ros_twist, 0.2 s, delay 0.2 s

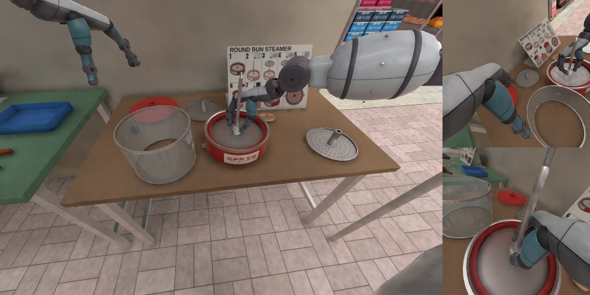R 685 -269 100, -12 33 -94, 94 33 -1, 33, tips 21 31 153, 34 84 155, 9 84 154. L 802 72 315, -13 -12 -98, -71 70 1, 119, tips 21 14 152, 30 -130 154, 6 -130 154. Base. Camera 252 -30 491, 64 -26 -73, -37 -93 0

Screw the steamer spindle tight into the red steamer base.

right_twist: {linear: {x: 0.001, y: 0.001, z: 0.002}, angular: {x: 0.00, y: 0.01, z: 1.20}}
right_gripper: {position: 0.032}
right_thumb: {thumb_x: 0.000, thumb_y: 0.000, thumb_z: 0.000}
right_index: {index_x: 0.000, index_y: 0.000, index_z: 0.000}
right_middle: {middle_x: 0.000, middle_y: 0.000, middle_z: 0.000}
left_twist: {linear: {x: 0.000, y: 0.000, z: 0.000}, angular: {x: 0.00, y: 0.00, z: 0.00}}
left_gripper: {position: 0.119}
left_thumb: {thumb_x: 0.000, thumb_y: 0.000, thumb_z: 0.000}
left_index: {index_x: 0.000, index_y: 0.000, index_z: 0.000}
left_middle: {middle_x: 0.000, middle_y: 0.000, middle_z: 0.000}
cmd_vel: {linear: {x: 0.000, y: 0.000}, angular: {z: 0.00}}
